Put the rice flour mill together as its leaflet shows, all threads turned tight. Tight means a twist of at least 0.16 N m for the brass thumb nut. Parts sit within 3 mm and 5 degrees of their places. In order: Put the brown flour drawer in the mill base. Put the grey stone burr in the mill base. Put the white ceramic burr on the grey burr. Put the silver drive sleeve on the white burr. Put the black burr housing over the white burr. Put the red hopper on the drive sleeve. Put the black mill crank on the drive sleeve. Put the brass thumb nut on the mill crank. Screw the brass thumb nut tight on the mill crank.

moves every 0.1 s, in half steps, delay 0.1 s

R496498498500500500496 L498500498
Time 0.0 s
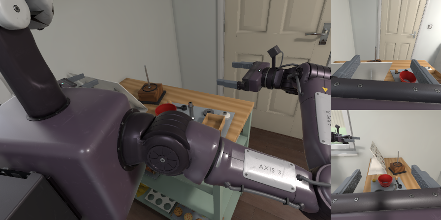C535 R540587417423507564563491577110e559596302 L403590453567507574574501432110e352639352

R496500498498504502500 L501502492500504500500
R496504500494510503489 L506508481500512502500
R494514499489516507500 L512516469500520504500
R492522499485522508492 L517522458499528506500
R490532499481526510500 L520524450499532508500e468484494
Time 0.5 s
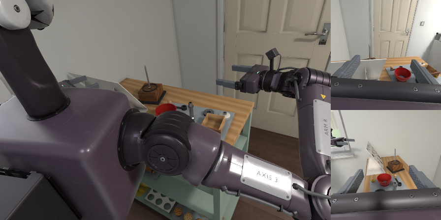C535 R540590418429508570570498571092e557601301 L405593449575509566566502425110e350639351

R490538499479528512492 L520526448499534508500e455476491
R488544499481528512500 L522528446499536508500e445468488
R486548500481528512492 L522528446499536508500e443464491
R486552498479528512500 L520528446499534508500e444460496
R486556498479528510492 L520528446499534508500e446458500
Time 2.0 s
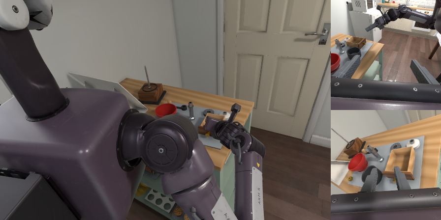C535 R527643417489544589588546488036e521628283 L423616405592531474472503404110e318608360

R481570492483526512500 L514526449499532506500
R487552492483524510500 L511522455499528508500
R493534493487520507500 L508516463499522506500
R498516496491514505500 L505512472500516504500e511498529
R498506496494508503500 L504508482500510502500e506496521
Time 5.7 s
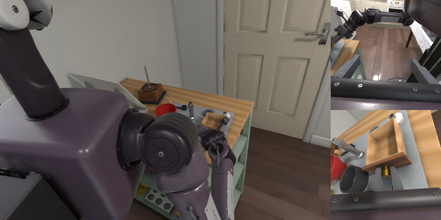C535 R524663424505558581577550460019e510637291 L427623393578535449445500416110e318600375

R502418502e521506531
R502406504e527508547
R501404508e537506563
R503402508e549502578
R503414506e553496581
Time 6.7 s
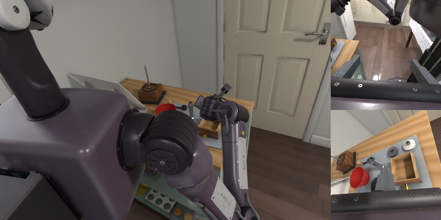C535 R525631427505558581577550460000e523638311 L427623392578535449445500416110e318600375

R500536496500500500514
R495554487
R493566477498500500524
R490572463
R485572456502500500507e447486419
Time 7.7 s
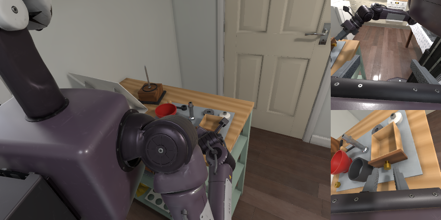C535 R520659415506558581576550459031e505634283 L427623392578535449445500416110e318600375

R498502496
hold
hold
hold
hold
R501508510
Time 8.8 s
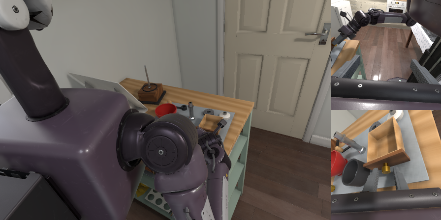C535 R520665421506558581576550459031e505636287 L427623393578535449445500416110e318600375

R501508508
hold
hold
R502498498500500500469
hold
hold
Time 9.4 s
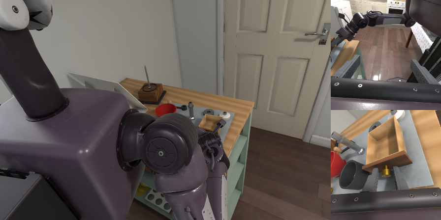C535 R521666423506558581577550459031e506637290 L427623392578535449445500416110e318600375

R500500498
hold
hold
hold
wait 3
R500488498
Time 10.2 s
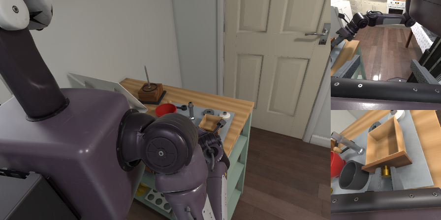C535 R521666424506558581577550459019e506638290 L427623392578535449445500416110e318600375

R500480498e497504506
R500476498
R500480498
R500488498
hold
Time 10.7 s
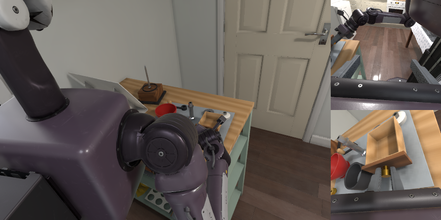C535 R521662423506558581576550459019e506638291 L427623392578535449445500416110e318600375

R500498498
hold
R500494498
R502474498
R504450498
R504424504e518508532
R505404509500500502500e526514557
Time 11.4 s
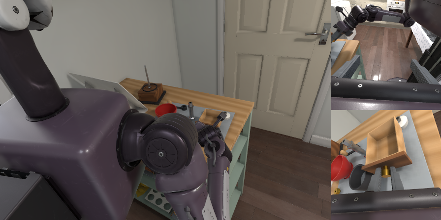C535 R521656424506558581576550459019e507638292 L427623392578535449445500416110e318600375

R509394511e539516583
R511392513e554508605
R511400513e587486605
R509410509e619454584
R507432505e613440553
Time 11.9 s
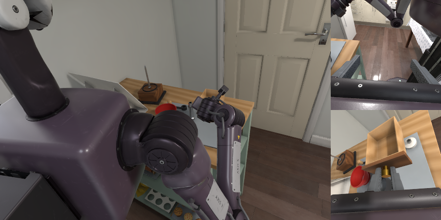C535 R523629427506558581576550459019e520639313 L427623393578535449445500416110e318600375

R508454501500500500500e581446529
R504476498e543470515
R500490498e513490508
Re500498502
hold
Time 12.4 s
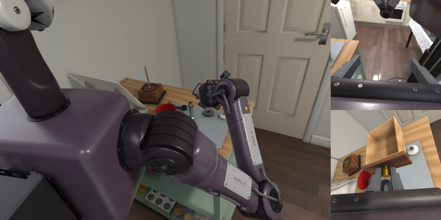C535 R524619428506558581576550459019e539629321 L427623392578536449445500416110e318600375

hold
B499498502
B498495505
B497491508
B496486511
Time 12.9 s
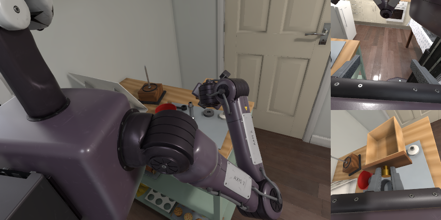C535 R524619429505558581576550459019e539629321 L427623392578535449446500416110e318600373

R502498496 B495482515
B494479519
B493476522
B492472525
B491468528
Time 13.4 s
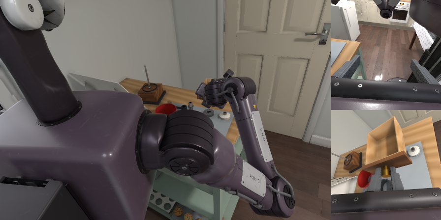C535 R526619429500558581579550464019e548629322 L432623386581535454451500413110e324600361

B490464531
B489461534
B488458537
B488455539
B487452542
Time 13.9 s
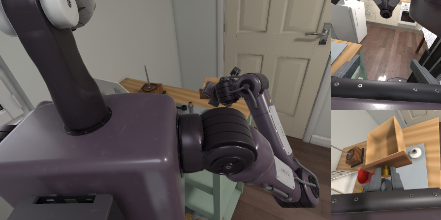C535 R530619429490558581583550474019e565629327 L442623376586535464462500408110e338600338

B486449544
B486446547
B485443549
B484441551
B484439553
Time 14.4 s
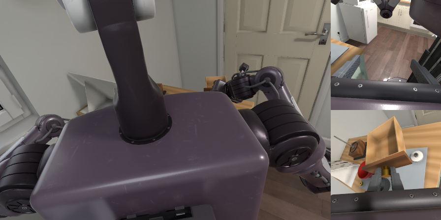C535 R536619432476558578586550489019e588629336 L458623363591535480479500402110e362600308

B484437555
B483435557
B483434558
B483433559
B483431560
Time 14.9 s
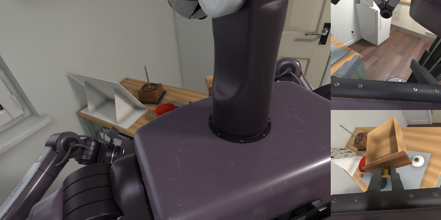C535 R542619435460558571586550507019e613629353 L480623352594535500500500400110e399600278

B482430561
B482429561
B482429562
B482428563
B482428562
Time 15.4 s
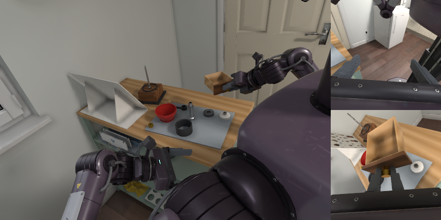C535 R547619440446558561583550525019e635629378 L504623346591535519521500402110e445600254

B482428562
B482429562
B482429562
B482430561
B483431560
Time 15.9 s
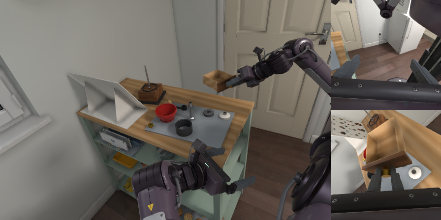C535 R552619448432558545573550546019e652629407 L535623345583535543545500411110e496600242

B483432559
B483433558
B483435557
B484437555
B484439553
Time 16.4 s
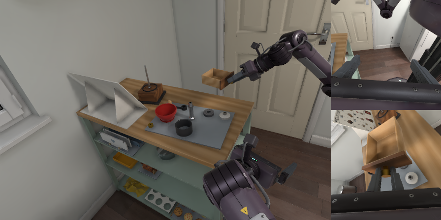C535 R554619455424558529561550561019e661629438 L561623352572536560564500423110e546600242

B484441552
B485443550
B486446547
B486448545
B486451543
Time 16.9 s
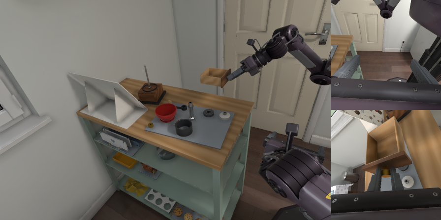C535 R555619462420558513548550572019e663629466 L582623361559536573578500437110e589600251

B487454540
B489458537
B489461534
B490464532
B491467529
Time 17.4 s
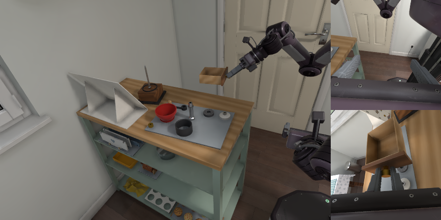C535 R555619467419558501537550578019e661629487 L596623372547536581586500450110e620600264

B492471525
B492475522
B494479519
B495482516
B496486512
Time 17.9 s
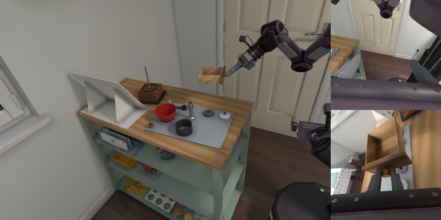C535 R554619470419558494530550581019e658629500 L604623379540536585591500458110e638600274

B497490509
B498494505
hold
hold
hold
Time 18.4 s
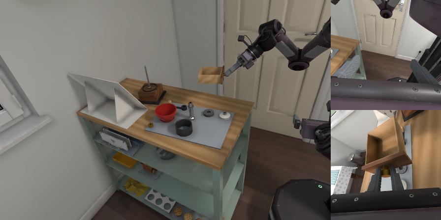C535 R554619471419558491527550582019e657629504 L607623382537536586592500461110e643600277

hold
hold
hold
B500499501
B499495504
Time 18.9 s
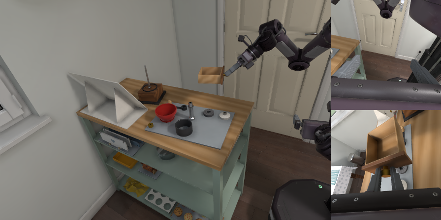C535 R554619471419558491527550582019e657629504 L606623381537535586592500461110e643600277

B497490509
B495484514
B494478519
B492473523
B491469527
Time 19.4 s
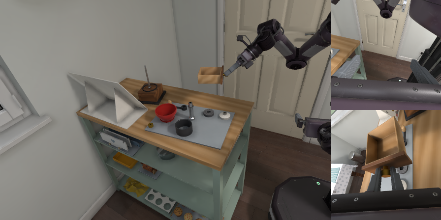C535 R553619472419558488524550583019e655629509 L610623384533535587593500464110e651600282

B490464532
B489459536
B488454540
B487450543
B487447546
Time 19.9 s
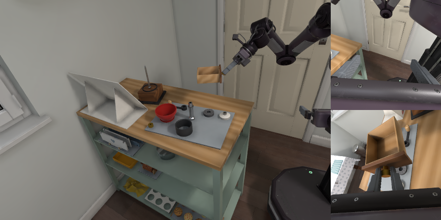C535 R552619476422558478513550586019e648629526 L619623396522535591597500477110e672600300

B486444549
B485440552
B484437554
B484435556
B484434558
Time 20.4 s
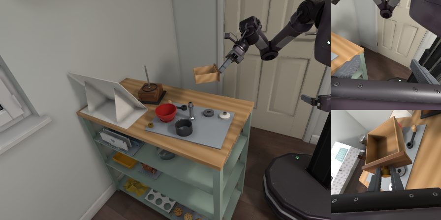C535 R548619481427558463496550586019e633629549 L629623416504535593600500496110e700600332

B484432560
B483431560
B483430561
B483430561
B483430561
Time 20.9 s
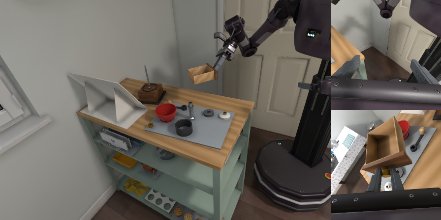C535 R543619487437558448477550583019e610629572 L636623442483535592598500518110e724600376

B483431560
B483432559
B484434557
B484436556
B485438554
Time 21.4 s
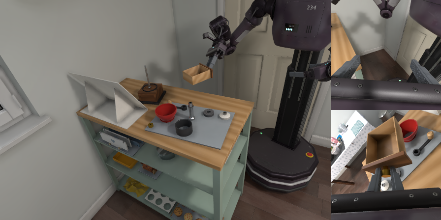C535 R536619492451558435459550576019e582629589 L637623469462536586592500540110e738600424

B485441551
B486444548
B487448546
B488452542
B488456539
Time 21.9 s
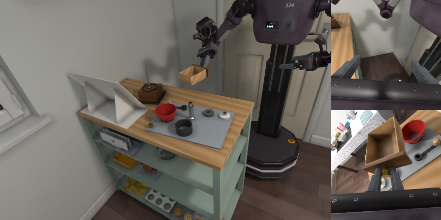C535 R529619494465558427445550566019e556629599 L633623491447536577582500557110e741600467

B489460535
B490465531
B492470526
B493475522
B494480518
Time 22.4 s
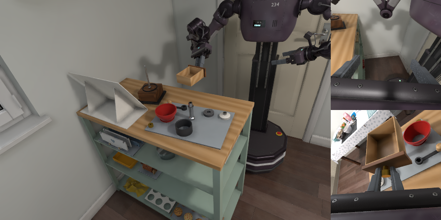C535 R525619495474558423437550559019e538629602 L628623506437536569574500567110e738600495

B496485513
B497491508
hold
hold
hold
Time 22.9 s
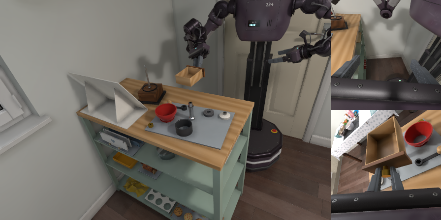C535 R523619495478558422434550556019e532629603 L626623510434536566571500570110e737600504

hold
hold
hold
R488504521e499492530
R474510537498496500500e502484569
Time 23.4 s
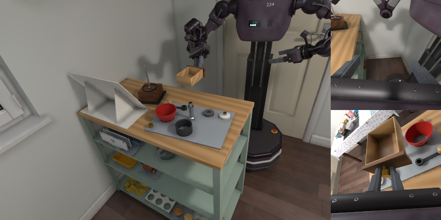C535 R524619495478558422434550556019e532629603 L626623510434535567571500570110e737600504

R460518554496494498500e515480596
R450524567496492498500e540494591
R447530576494492499500
R449532581494492499500
R452532585494492499500
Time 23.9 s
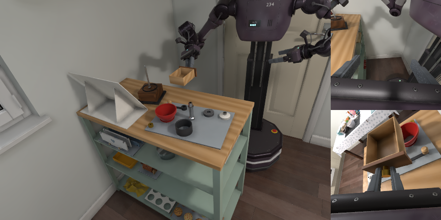C535 R513625510483556419432553551019e541627625 L626623510434536566571500570110e737600504

R458532588494492499500e556494553
R463530590494492499500e548480558
R465526593496492502500
R467524593496494502500e535474546
R469524593496494502500e527464549
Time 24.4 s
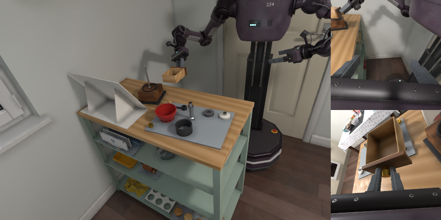C535 R501633534490552415428555542019e557625640 L626623510434536566571500570110e737600504

R469526595496492502500
R467526593498492502500
R463528590500492502500
R458530588502492502500e478446536
R450534581504490504500e462438532
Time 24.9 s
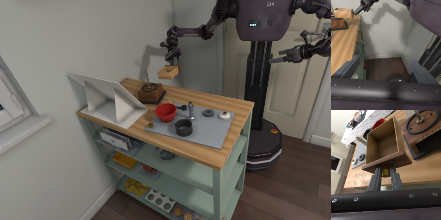C535 R492640557495549413425556536019e561617650 L626623510434536566571500570110e737600504

R445540576506490505500
R437548561508490503500
R434556545510490501500
R441560523512488501500
R453558507510490503500
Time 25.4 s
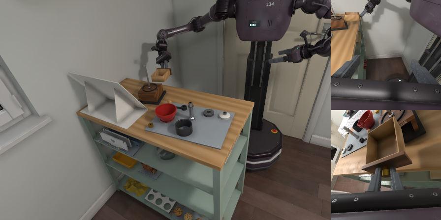C535 R475653577503554416420552530019e544602652 L626623510434536566571500570110e737600504

R470544495506494503500
R489530491
R499514494
R502502498
hold
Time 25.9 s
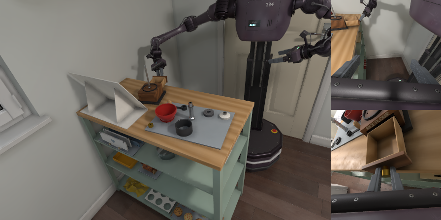C535 R467664577507558419418550528019e532598645 L626623510434536566571500570110e737600504

hold
hold
hold
R504496498
R506496499
hold
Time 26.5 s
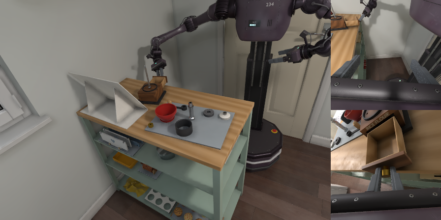C535 R467664576507558419418550528019e533598645 L626623510434536566571500570110e737600504

hold
hold
R504496500500498500500
R504496498
R501498494
R499498490
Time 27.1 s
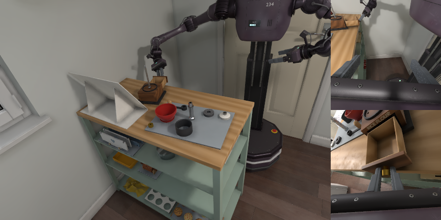C535 R467664576508558419418550528019e532598645 L626623510434536566571500570110e737600504

R497498488
R497496488
hold
hold
hold
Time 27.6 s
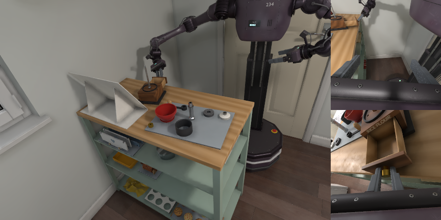C535 R466664573508558419418550528019e531598644 L626623510434536566571500570110e737600504

hold
R498498486
R491498469
R485498456
R484498448
R482498444
